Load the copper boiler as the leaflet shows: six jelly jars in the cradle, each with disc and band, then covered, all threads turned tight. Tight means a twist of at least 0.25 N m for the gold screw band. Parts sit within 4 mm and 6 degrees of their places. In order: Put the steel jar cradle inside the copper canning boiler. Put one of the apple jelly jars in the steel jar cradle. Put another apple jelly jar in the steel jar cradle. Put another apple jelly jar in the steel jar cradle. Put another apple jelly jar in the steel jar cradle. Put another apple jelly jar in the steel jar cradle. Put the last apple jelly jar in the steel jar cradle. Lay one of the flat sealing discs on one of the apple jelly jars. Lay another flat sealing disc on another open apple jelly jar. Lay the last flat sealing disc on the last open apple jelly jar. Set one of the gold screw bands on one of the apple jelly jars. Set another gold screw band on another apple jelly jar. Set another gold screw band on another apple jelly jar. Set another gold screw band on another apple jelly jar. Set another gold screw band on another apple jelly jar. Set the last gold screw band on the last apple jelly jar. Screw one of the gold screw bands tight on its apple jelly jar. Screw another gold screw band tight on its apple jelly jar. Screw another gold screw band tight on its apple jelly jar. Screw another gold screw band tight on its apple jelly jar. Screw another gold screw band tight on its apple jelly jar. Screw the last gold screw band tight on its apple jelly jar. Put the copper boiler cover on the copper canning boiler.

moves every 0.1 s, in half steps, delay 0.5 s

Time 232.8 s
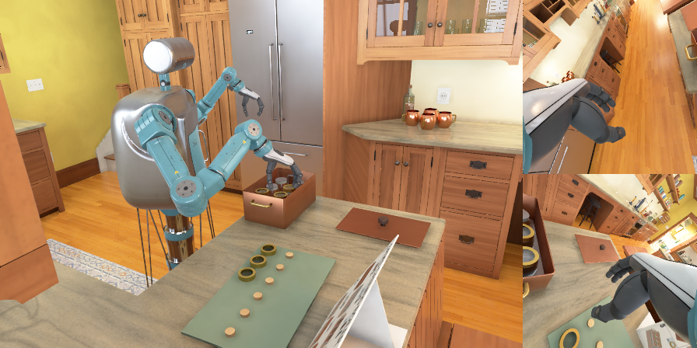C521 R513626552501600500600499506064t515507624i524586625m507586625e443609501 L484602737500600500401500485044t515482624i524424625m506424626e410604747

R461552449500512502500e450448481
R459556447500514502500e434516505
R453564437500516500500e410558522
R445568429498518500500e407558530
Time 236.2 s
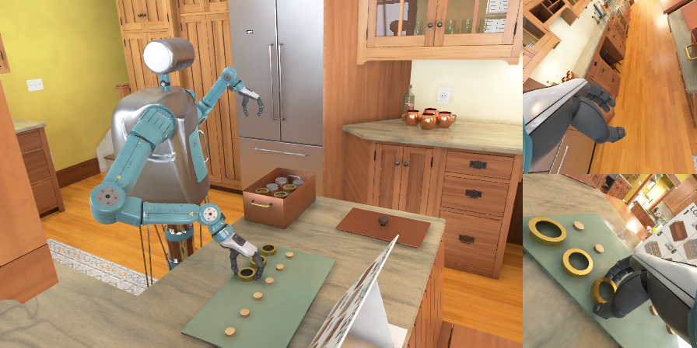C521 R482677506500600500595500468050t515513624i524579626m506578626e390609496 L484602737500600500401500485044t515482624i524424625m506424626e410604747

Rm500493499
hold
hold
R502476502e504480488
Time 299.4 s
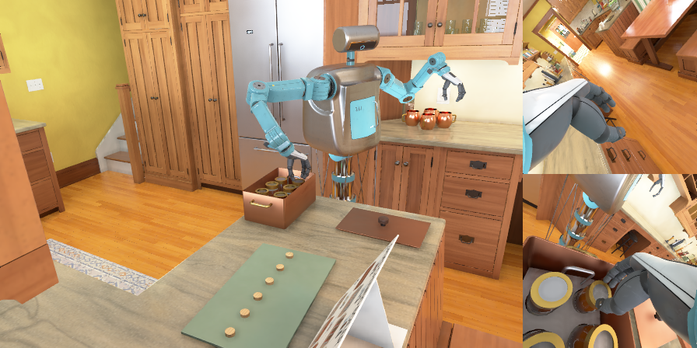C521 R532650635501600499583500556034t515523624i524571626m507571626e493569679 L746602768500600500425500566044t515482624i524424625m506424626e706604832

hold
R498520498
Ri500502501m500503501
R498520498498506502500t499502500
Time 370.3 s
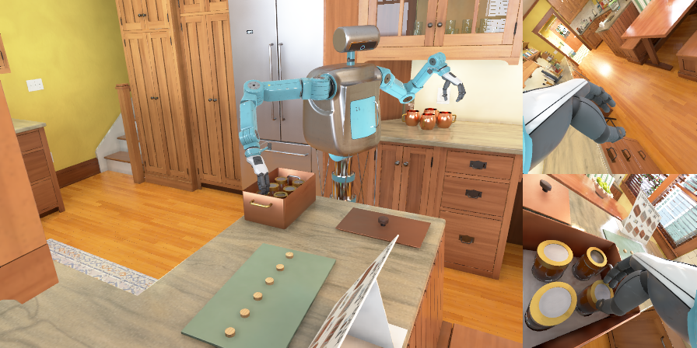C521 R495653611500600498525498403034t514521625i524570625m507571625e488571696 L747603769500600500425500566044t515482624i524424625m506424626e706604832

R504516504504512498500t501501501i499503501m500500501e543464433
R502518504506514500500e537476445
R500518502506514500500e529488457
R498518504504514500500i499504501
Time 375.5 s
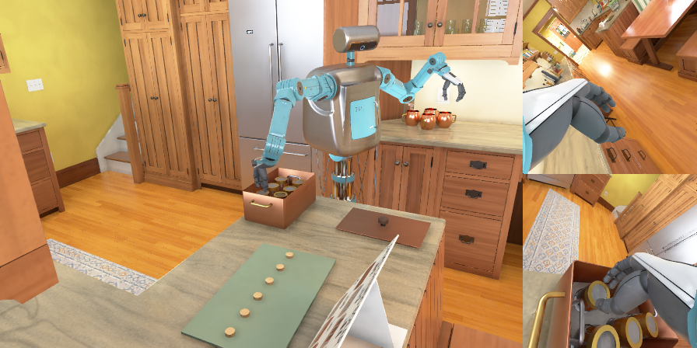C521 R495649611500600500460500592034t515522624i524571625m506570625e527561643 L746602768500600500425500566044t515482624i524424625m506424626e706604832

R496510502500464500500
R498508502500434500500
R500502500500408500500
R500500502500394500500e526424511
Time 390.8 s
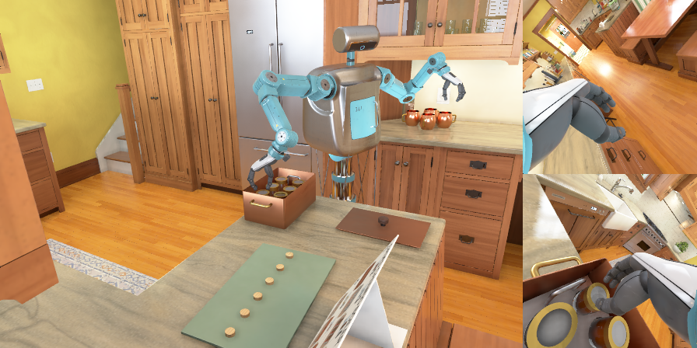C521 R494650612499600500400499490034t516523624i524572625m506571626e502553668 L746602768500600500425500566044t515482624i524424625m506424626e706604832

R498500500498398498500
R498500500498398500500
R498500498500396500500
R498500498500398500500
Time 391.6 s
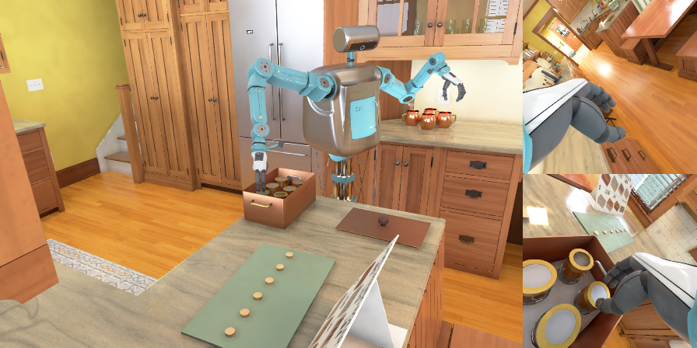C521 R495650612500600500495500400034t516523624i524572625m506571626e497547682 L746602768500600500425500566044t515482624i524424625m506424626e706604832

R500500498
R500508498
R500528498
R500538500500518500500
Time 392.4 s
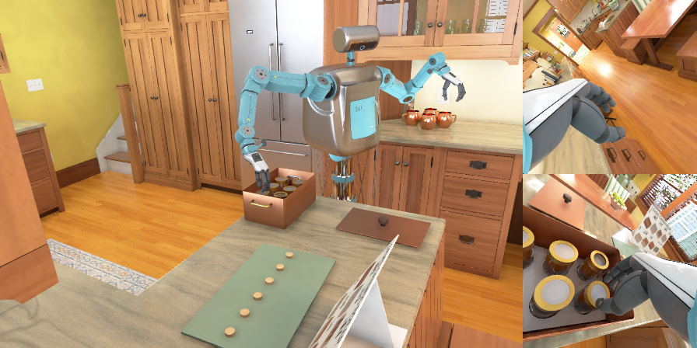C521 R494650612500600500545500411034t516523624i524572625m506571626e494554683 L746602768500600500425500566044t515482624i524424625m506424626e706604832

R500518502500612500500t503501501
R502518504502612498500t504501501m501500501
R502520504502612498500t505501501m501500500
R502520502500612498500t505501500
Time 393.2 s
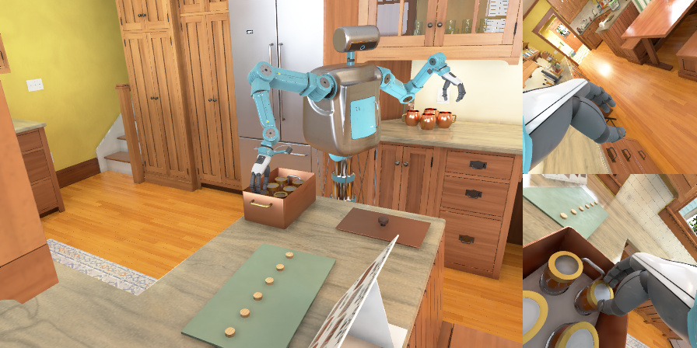C521 R494653611500600499428499430035t514521625i524571625m507572625e498552674 L747603769500600500425500566044t515482624i524424625m506424626e706604832

R506532498502542496500
R506534498502546496500t504504500i500502501
R506536496502562494500m499500502
R506536498500578494500t504505499
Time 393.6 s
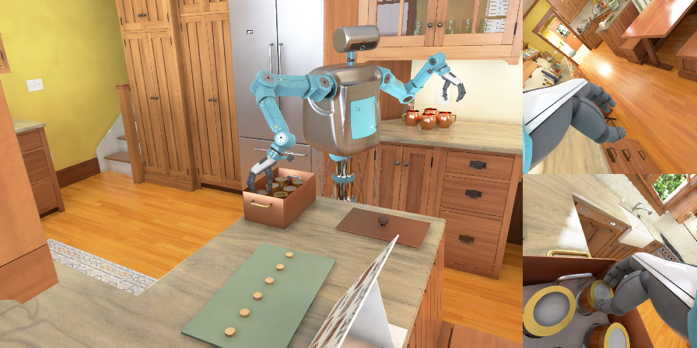C521 R494653611499600499400499491035t515521625i524571625m507571625e501560668 L747603769500600500425500566044t515482624i524424625m506424626e706604832

R506536498500584494500t505505499i500503501
R508532498500578494500t505506499
R508526496500562494500t505506499i500504501
R508518496498548496500m499500502
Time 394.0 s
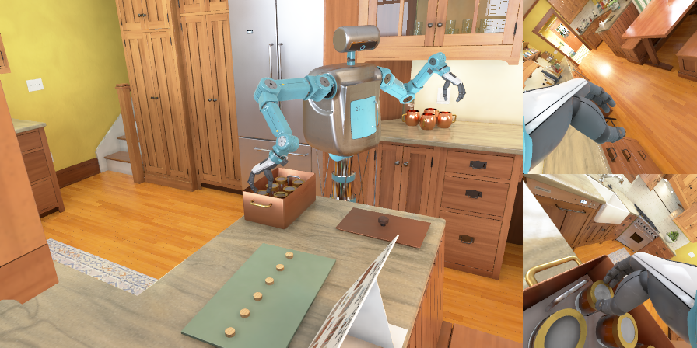C521 R494653611498600499403498526035t514520625i524570625m507571625e503566663 L747603769500600500425500566044t515482624i524424625m506424626e706604832

R508510496496542496500
R506506496496534496500t502506500
R504508496496520496500
R502508496t499502500i500499500m500498501
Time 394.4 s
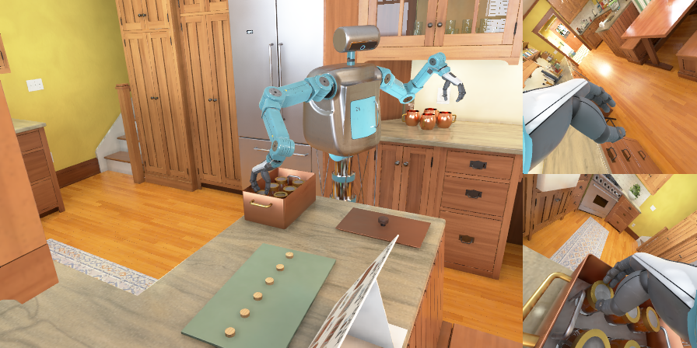C521 R493653611498600501432498573035t515521624i524570625m507572625e509574656 L747603769500600500425500566044t515482624i524424625m506424626e706604832

Rt497497500i500498499
R502508496498500500500t497496500
Rt498496500m500498500
hold
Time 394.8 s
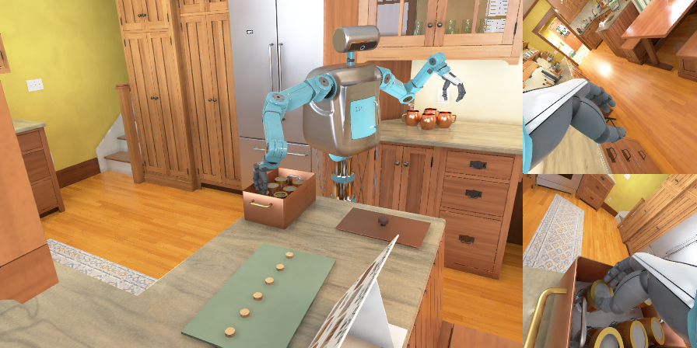C521 R494653611499600501457499590033t518525624i524573626m506572626e512578654 L746602768500600500425500566044t515482624i524424625m506424626e706604832

R502496496
R504480496
R526478485500488500500m500499499
R559488469500472500500m500500499
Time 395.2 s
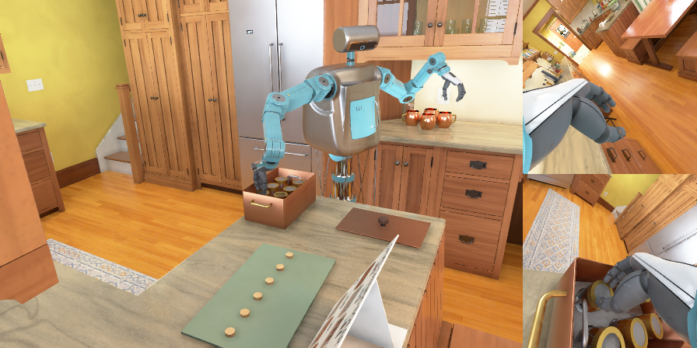C521 R494653611500600501460499592032t516525624i524572625m506572626e512579653 L747602769500600500425500566044t515482624i524424625m506424626e706604832

R581498458500464500500m500501499
R583502454500460500500m500501500
R555502467500440500500
R522500486498416500500
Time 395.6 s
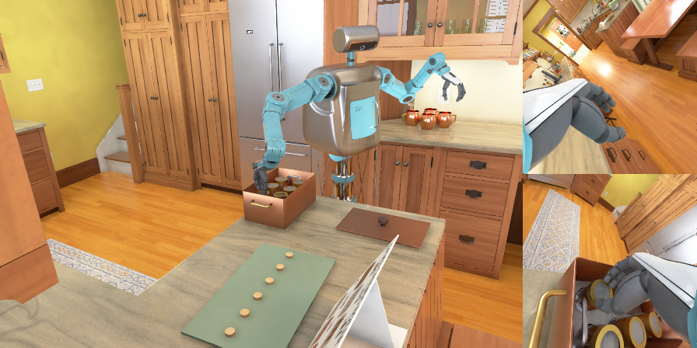C521 R495651611500600500460500592034t516522624i524571625m506571626e512578654 L746602768500600500425500566044t515482624i524424625m506424626e706604832

R502500500498402500500
R498500504500398500500
R498502502500398500500
R500500500500398498500e455446549
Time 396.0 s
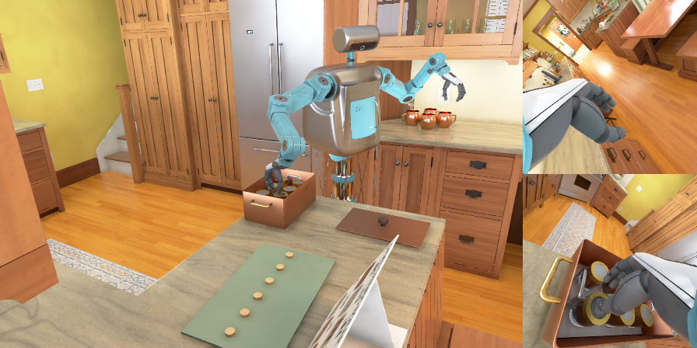C521 R509649603500600500440500580034t516522624i524572625m506571625e516581650 L747602768500600500425500566044t515482624i524424625m506424626e706604832

R500500500500398498500
R500500502500398498500
R500500502500398500500
R500500500500398500500e475452552
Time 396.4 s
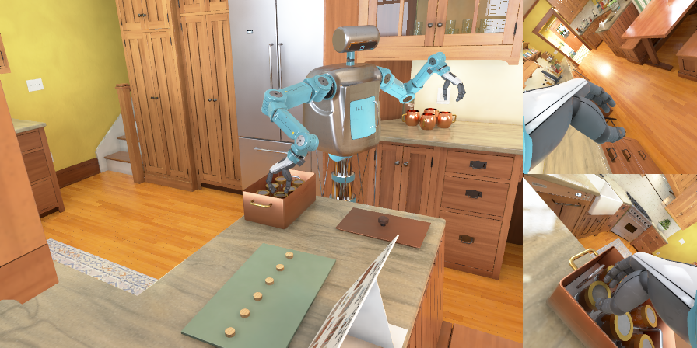C521 R512650601499600500401499516034t516522624i524572625m506571625e507571658 L746602768500600500425500566044t515482624i524424625m506424626e706604832

R500500500500398498500
R498500500500398498500
R496498498498408498500
R498498498498420498500
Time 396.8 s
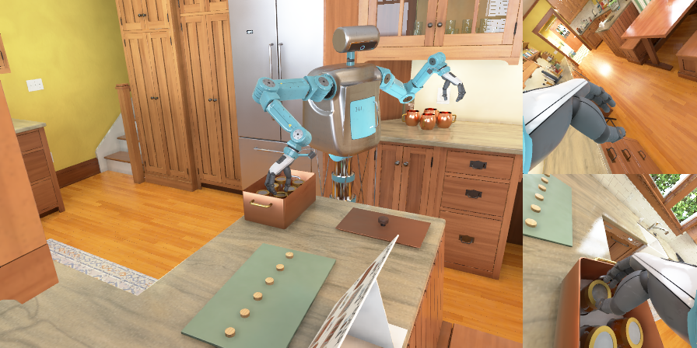C521 R512650601500600500412500452034t516522624i524572625m506571625e501563666 L746602768500600500425500566044t515482624i524424625m506424626e706604832

R496500496500428500500
R498500496500424500500
R500498496498418498500
R502500498500412498500
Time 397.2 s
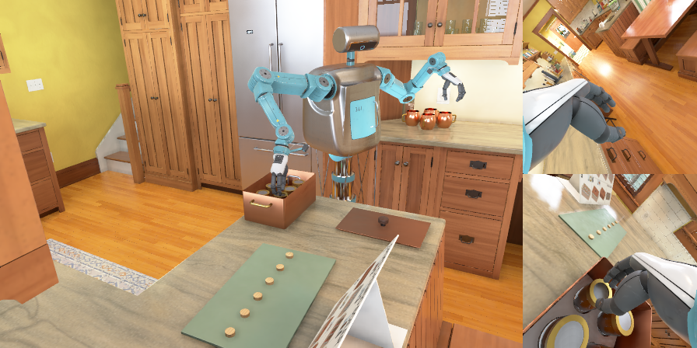C521 R512650602500600501468500405034t516522624i524572625m506571625e498554675 L746602768500600500425500566044t515482624i524424625m506424626e706604832

R502500500500404498500
R502500500502400498500
R502500500502398498500
R500510504502420500500
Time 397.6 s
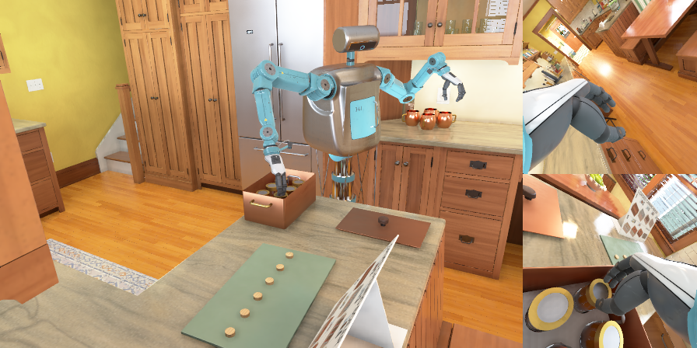C521 R512650601499600500525500403034t516522624i524572625m506571625e503547670 L746602768500600500425500566044t515482624i524424625m506424626e706604832

R498526504500460500500
R502528500500514500500
R502520500500568500500
R498520500502602500500i500501501
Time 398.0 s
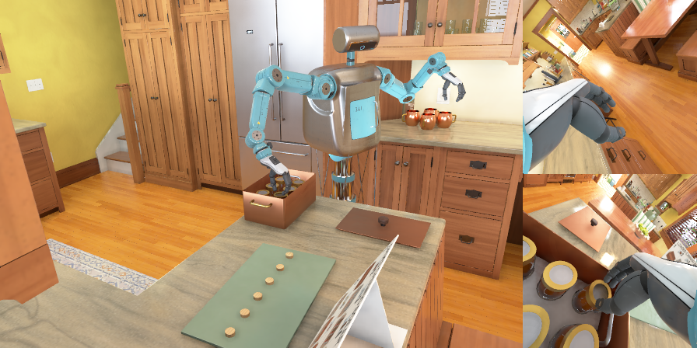C521 R512649601500600499586500449034t516522624i524572625m506571625e508557659 L746602768500600500425500566044t515482624i524424625m506424626e706604832

R496518500502616500500m500502501
R494518502504602502500m500503501
R494518504504576500500t499502500i500503501
R494518504504556500500t499502500m500504501
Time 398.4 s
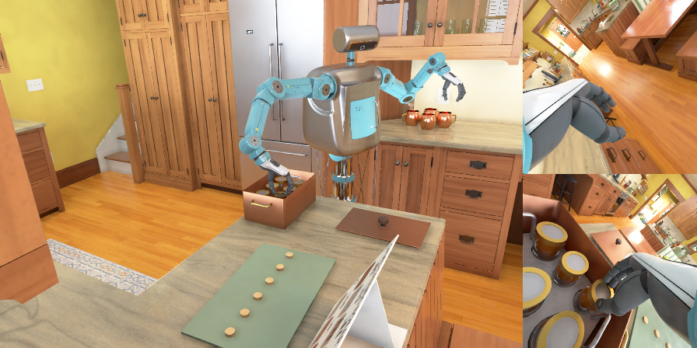C521 R512651601501600499593499463033t515522624i524570624m506570625e507559659 L747602769500600500425500566044t515482624i524424625m506424626e706604832

R494518504504550502500i499504502
R494518506504548502500t499503501m500504502
R496520506506558500500i499505502e459548545
R496520506506578500500t499502500e478544520
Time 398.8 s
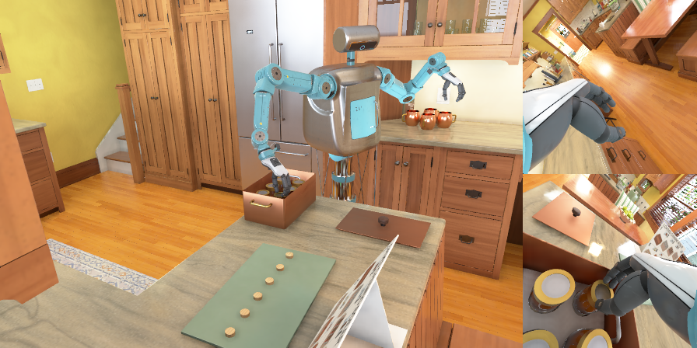C521 R513651600500600498550498414034t516521624i524569625m506570625e506549664 L747603769500600500425500566044t515482624i524424625m506424626e706604832

R496522504504598502500m501502501e492538498
R496522504504608500500m501501501e507544472
R496520504504614500500i500505500e517546456
R496520506506616500500t501500499
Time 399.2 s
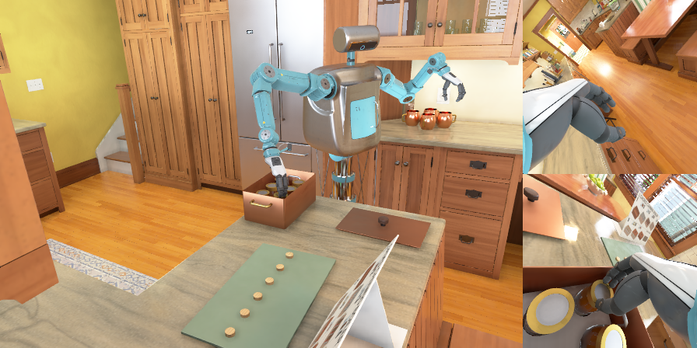C521 R512651600500600498516498401034t515522624i524570625m506572625e499552673 L747603769500600500425500566044t515482624i524424625m506424626e706604832

R498520506506616498500
R498518506504616498500
R500516506504616498500t502502500i500499500
R502516506504616498500t502505500i500496499m500500501
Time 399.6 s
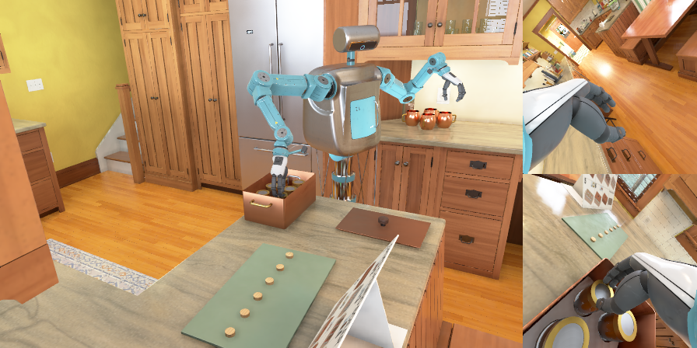C521 R512651600500600498454498411033t514523625i523570626m506572626e496559675 L747603769500600500425500566044t515482624i524424625m506424626e706604832

R502516504504616498500t502510499i500494499m499498500
R502516504502616498500t502513498i500494499m499497500
R502514504502614500500
R502514502502614500500t502512498e567534457
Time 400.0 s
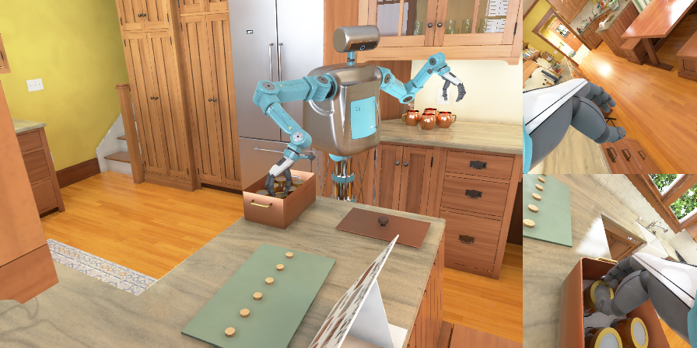C521 R511652600500600498404499473038t514520624i523575626m507570624e503569663 L747602769500600500425500566044t515482624i524424625m506424626e706604832

R502510502502600500500t503510498i500498499m500499500
R502498502500560500500t503509499m500500501
R500488502500508500500t503506499i500499500m500501501
R498488504500450500500
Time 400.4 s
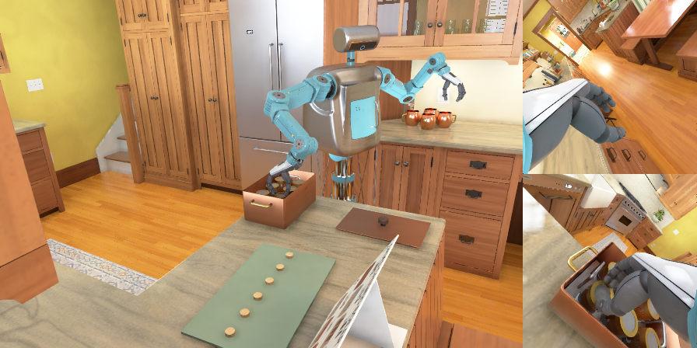C521 R511652601500600499421501561035t513520624i524571625m506569624e517580649 L747602769500600500425500566044t515482624i524424625m506424626e706604832

R500492504500408500500t500498501i500500501m500502501
R502498504502390500500t500496501
R502500502502388500500i500501500
R500500500500388498500
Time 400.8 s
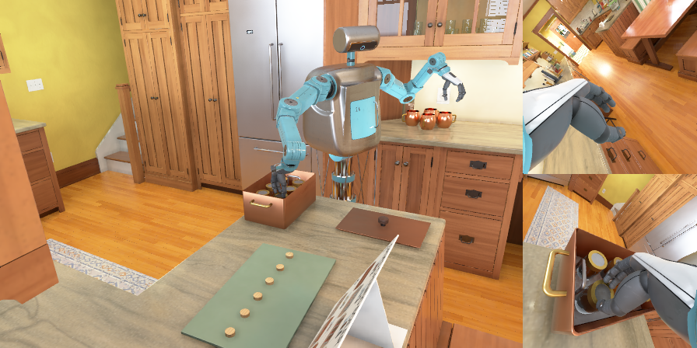C521 R512652601500600500464500593033t514522624i524572625m506569624e525583645 L747602768500600500425500566044t515482624i524424625m506424626e707604832

R500500500500388498500
R500500502500388500500
R502500502500388500500
R502500500500388498500
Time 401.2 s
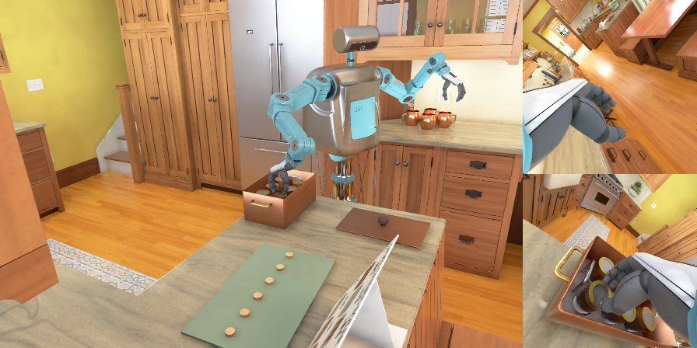C521 R512650601500600500421500561032t515524624i524571626m506570625e515578651 L747602768500600500425500566044t515482624i524424625m506424626e707604832

R500500500500390498500
R500500502500390498500e469460561
R498500502500392498500
R498500500498406498500
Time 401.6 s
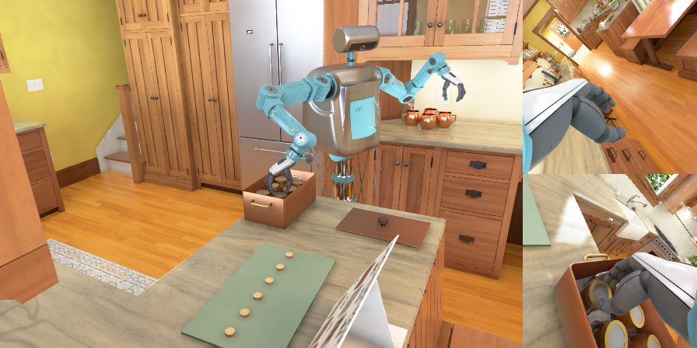C521 R512650601500600500401500484034t515523624i524571625m506571625e504570662 L746602768500600500425500566044t515482624i524424625m506424626e706604832

R496502500500422498500
R498500498500432498500
R498498496498444498500
R498498496498456500500
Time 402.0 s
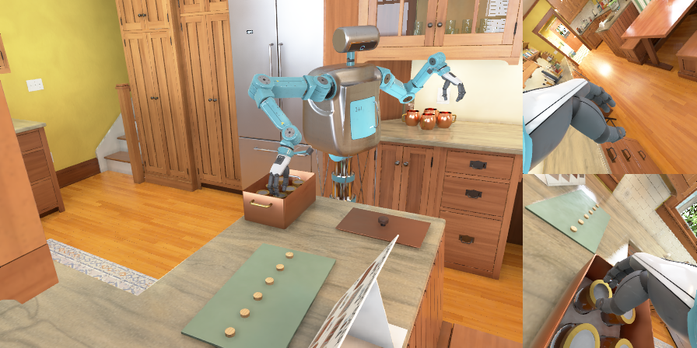C521 R512650601499600500444500417034t515522624i524571625m506571625e496561674 L746602768500600500425500566044t515482624i524424625m506424626e706604832

R500500496500462500500e545466449
R502500498500464500500
R502502502500464498500
R500502500500456498500
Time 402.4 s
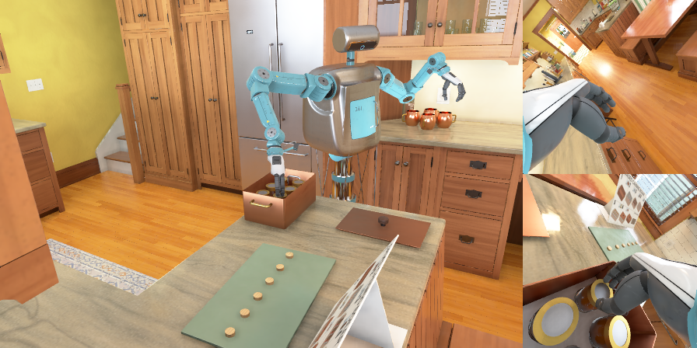C521 R512651602500600501502501400034t515522624i524571625m506571625e497553676 L746602768500600500425500566044t515482624i524424625m506424626e706604832

R500500500500430500500
R500500498500402500500
R502502500500390500500
R500506504502398500500
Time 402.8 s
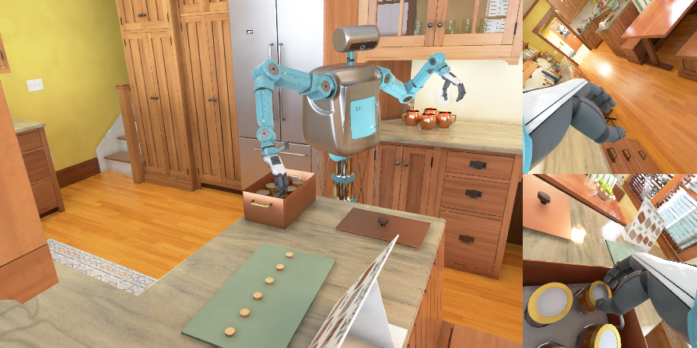C521 R512650601500600499535500406034t515522624i524571625m506571625e506546666 L747602768500600500425500566044t515482624i524424625m506424626e706604832

R496518506502438500500
R496528504
R500522502
R500522502t499500500m500501500
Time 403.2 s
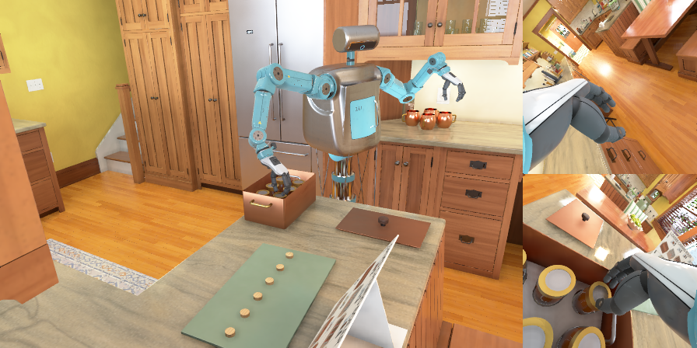C521 R512650601500600499573499432034t515522624i524571625m506571625e508551660 L747602768500600500425500566044t515482624i524424625m506424626e706604832

hold
Rm501502500
hold
R502522500500528498500i500500501m501502501
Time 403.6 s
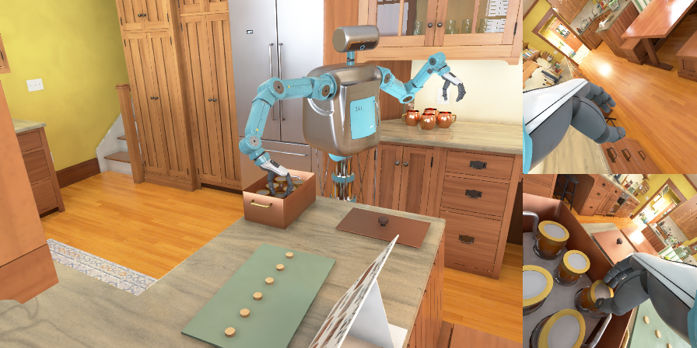C521 R512652601500600499596500474034t516522624i524571625m506571625e508563657 L747602769500600500425500566044t515482624i524424625m506424626e706604832

R502520498500572498500
R500520500502604498500t499501501m500501501
R496520500502614498500
R494522504502596500500i499503500
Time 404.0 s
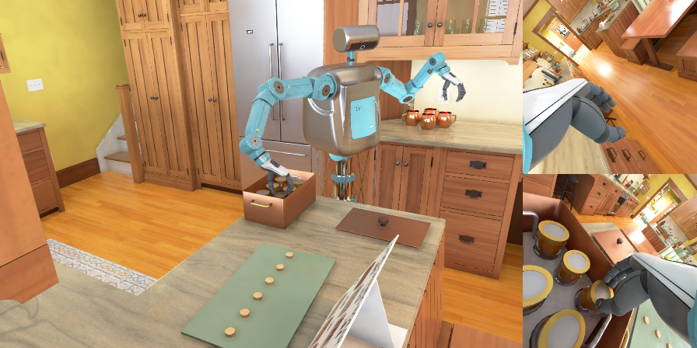C521 R512652601500600499596500473034t516522624i524571625m506571625e508564657 L747603769500600500425500566044t515482624i524424625m506424626e706604832

R496522508502562500500t501503500i500502500
R496518508504538500500i500501500
R496518506504530498500t502504499m499500501
R496518506504528498500i500499500m499499501
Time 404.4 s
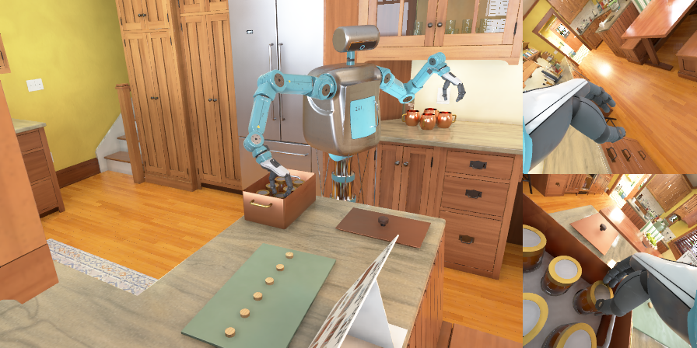C521 R513652601500600499577499436035t515521624i524569625m507572625e509554659 L747603769500600500425500566044t515482624i524424625m506424626e706604832

R496518508504528500500t502504499
R496518508504528500500t502505499
R498518508504528500500
R500518508506532500500m499498502
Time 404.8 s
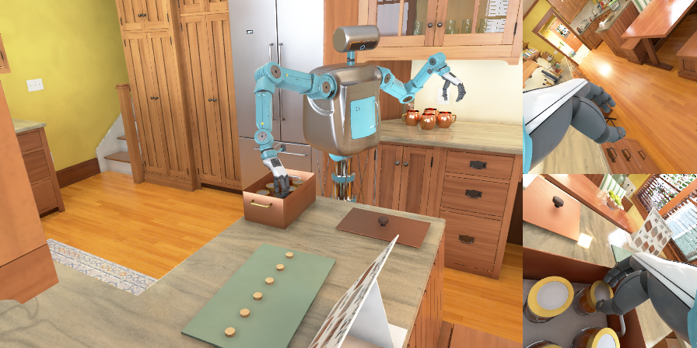C521 R512652600500600498538499407037t513521625i524572626m507573625e506548665 L747603769500600500425500566044t515482624i524424625m506424626e706604832

R500520508506554500500t502506500e475548530
R500520508506578498500
R500520508504594498500i500499499
R500520508504606498500t501506499m501497502
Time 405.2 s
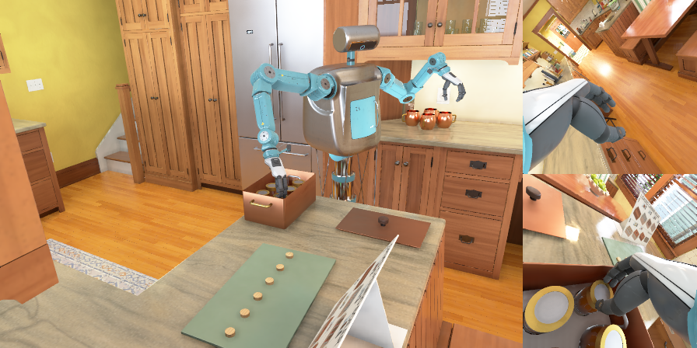C521 R512652600500600498519498402037t515520624i524572626m506573625e500552672 L747603769500600500425500566044t515482624i524424625m506424626e706604832

R500520506504614498500t501507499m501497501
R502520506506616498500i500501500
R502520506506616496500m500497501
R502518506504616496500t503508498
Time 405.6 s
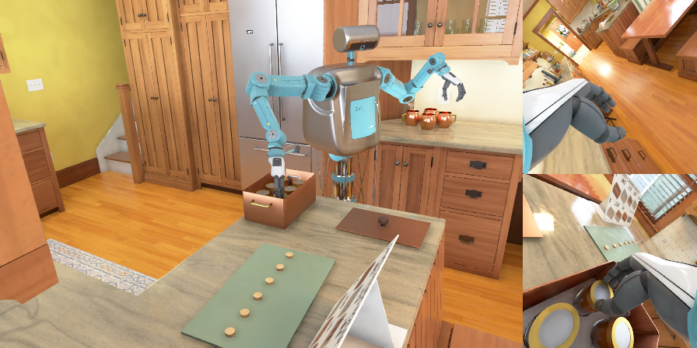C521 R512652600500600498483498401036t515521625i524571626m506573625e494561679 L747602769500600500425500566044t515482624i524424625m506424626e706604832

R504518506504614498500t503509498
R504518504504614498500
R504518504502614496500t503510498
R504516502502616496500
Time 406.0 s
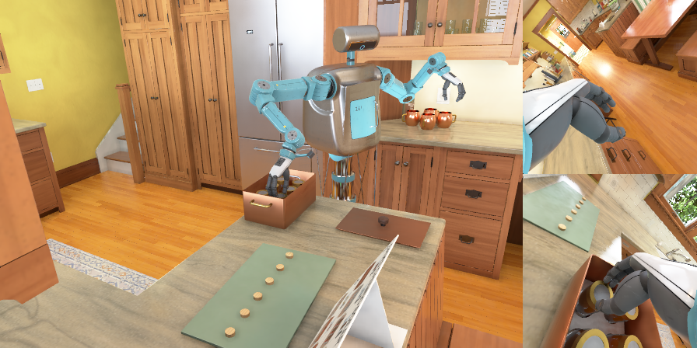C521 R511652600499600498419498442036t514520625i524571625m507572625e498568669 L747602769500600500425500566044t515482624i524424625m506424626e706604832

R504516502500616496500t503510498e567522449
R504516500500614496500t503510498m500496501e569526457
R502508498498588498500t502511498
R500496500498546498500t502511498
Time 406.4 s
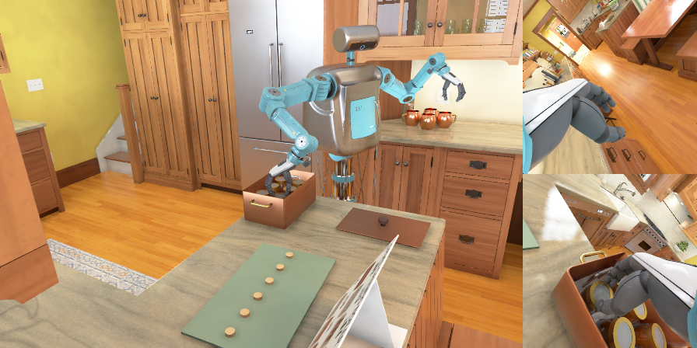C521 R511652601498600499402499520037t514520625i524571625m507572625e509574656 L747602769500600500425500566044t515482624i524424625m506424626e706604832

R500490500498490498500m499495501
R500490502500436498500t499497501m499497500
R500494504500404500500t498493502m500502500
R502498504500392500500t498493502m500503499
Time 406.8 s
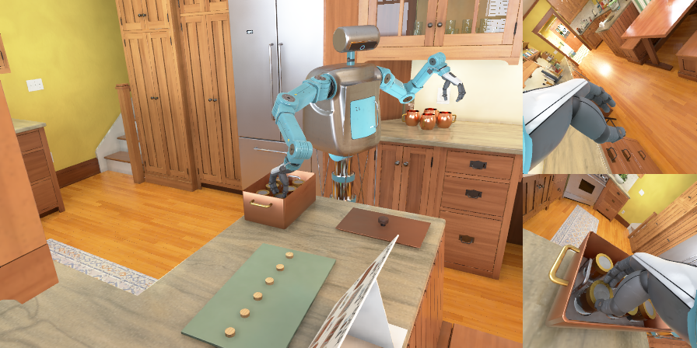C521 R512653601499600500448499585036t516521624i524571625m507573625e523579645 L747603769500600500425500566044t515482624i524424625m506424626e706604832

R502500500500392500500t499496501
R500502500500392500500t499498500m500501499
R500502502500392498500
R500500502500392498500
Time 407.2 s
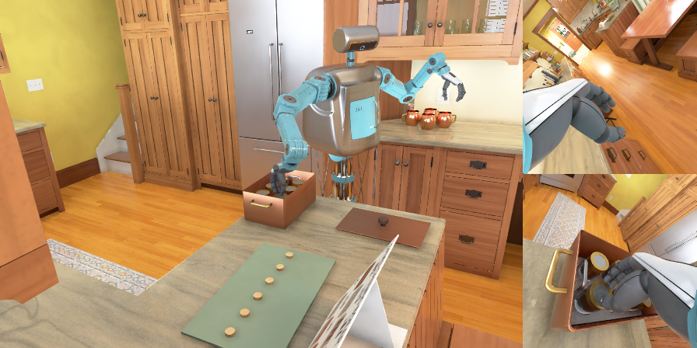C521 R512651601500600500447500585025t517530623i524571625m506568626e521578646 L746602768500600500425500566044t515482624i524424625m506424626e706604831

R500500500500392500500
R500500500500392500500
R500502502500390498500e455474575
R500500502500390498500
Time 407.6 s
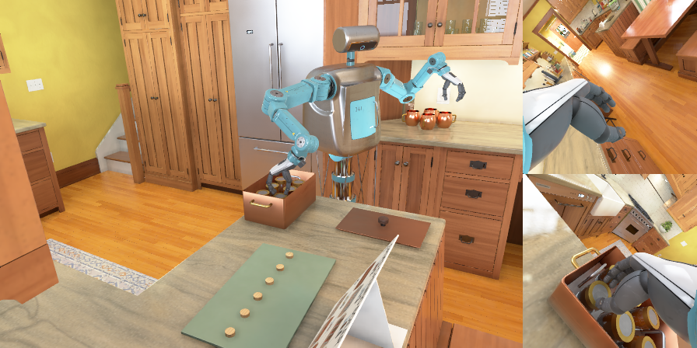C521 R512651601500600500401500513033t515523625i524571625m506571625e506573659 L746602768500600500425500566044t515482624i524424625m506424626e706604832

R498500502500394498500
R498504502500398498500e485472540
R498502500500412498500
R496500498498440498500
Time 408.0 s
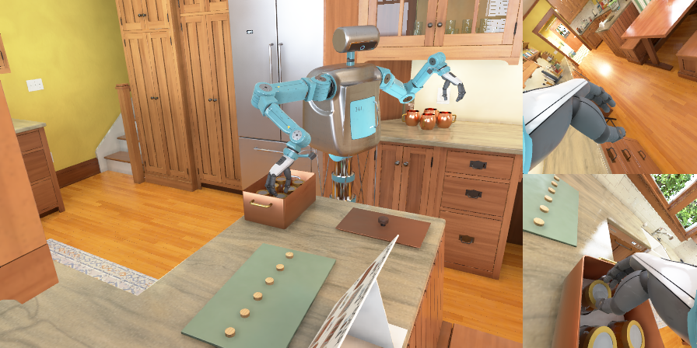C521 R512651601500600500416500446034t515523624i524571625m506571625e498569669 L746602768500600500425500566044t515482624i524424625m506424626e706604832

R496498496498464498500
R500500498500476498500
R500502500500478500500e512482482
R498502500500476500500e504496494
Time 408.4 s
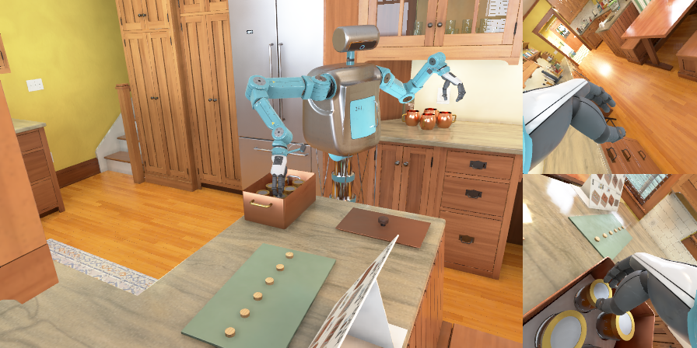C521 R512651602500600501486501401034t515523624i524571625m506571625e493561681 L746602768500600500425500566044t515482624i524424625m506424626e706604832

R496500498500476502500
R498498498500476500500e486532518
R500500500500474500500
R502500502500480500500
